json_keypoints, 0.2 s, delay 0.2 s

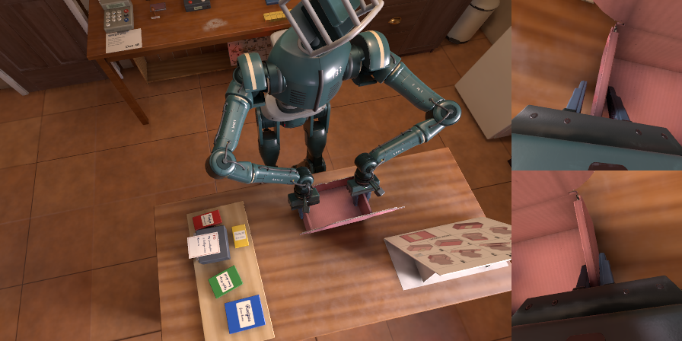R 472 -99 885, 44 2 -90, 3 -100 0, 10. L 469 143 885, 43 6 -90, 2 -100 -6, 37. Base. Camera 699 -326 1984, -39 7 -92, 22 98 -2
{"right": {"points": [419.3, -100.8, 993.0, 471.2, -83.8, 885.1, 472.2, -113.9, 885.0]}, "left": {"points": [417.0, 136.0, 993.2, 469.4, 114.9, 883.6, 468.3, 171.4, 886.8]}, "base": [0.0, 0.0, 0.000]}

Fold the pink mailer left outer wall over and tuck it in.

{"right": {"points": [419.1, -101.3, 982.5, 472.6, -84.9, 875.4, 473.5, -114.2, 875.3]}, "left": {"points": [418.4, 140.3, 999.3, 471.7, 112.7, 891.6, 470.4, 169.3, 891.3]}, "base": [0.0, 0.1, 0.001]}
